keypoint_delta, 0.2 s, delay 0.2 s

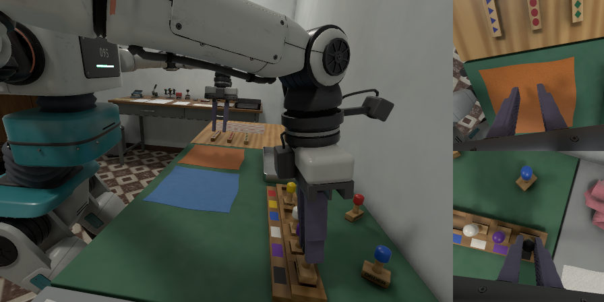R 137 239 268, 17 99 -1, -4 0 -100, 19. L -20 227 904, -3 98 -19, 99 0 -16, 32. Base. Camera 1094, 2 34 94, 100 -5 0

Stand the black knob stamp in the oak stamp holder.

R500510500500501518498501480 L500500500 B500500500
